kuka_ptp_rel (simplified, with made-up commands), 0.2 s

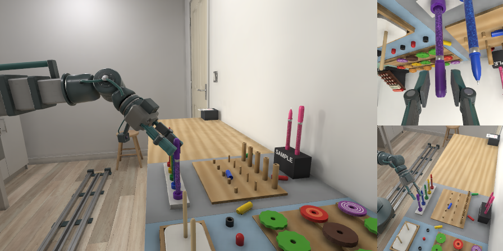R joints 1 94 38 39 -27 -51 36, 736 -96 976, 67 -37 -65, 48 88 0, 30. Torso joints 596. Base. Camera 701 -599 1141, 15 96 -22, 99 -15 -2

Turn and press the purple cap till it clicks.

PTP_REL {A1 1.63, A2 2.54, A3 17.4, A4 17.4, A5 8.16, A6 -11.19, A7 -6.31}
